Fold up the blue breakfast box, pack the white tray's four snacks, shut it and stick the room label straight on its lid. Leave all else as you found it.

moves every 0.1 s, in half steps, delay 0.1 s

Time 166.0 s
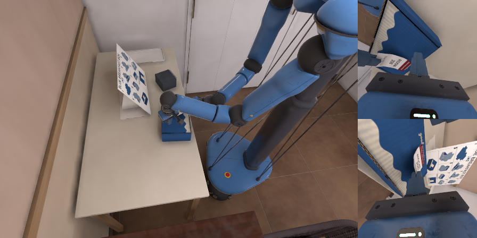C553 R510721437422558523440420496000e610675481 L492719412499598517416509446000e571668386

R506522500500500504500
R504516500
R500508500500500502500
hold
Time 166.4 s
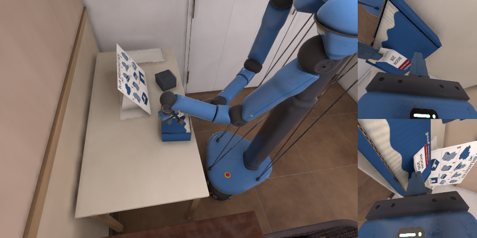C553 R511726438420556524442419496000e610675482 L492719412499598517416509446000e571668386

R500500498
hold
hold
L497506534492510499500
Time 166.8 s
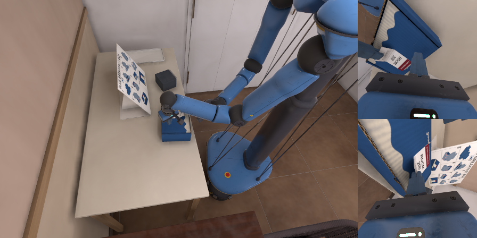C553 R511726438420555524443418496000e610675482 L492719412499598517416509446000e571668386

L496512570486522501500
L495512584484526503500
L495516580484524503500
L496526568486522501500
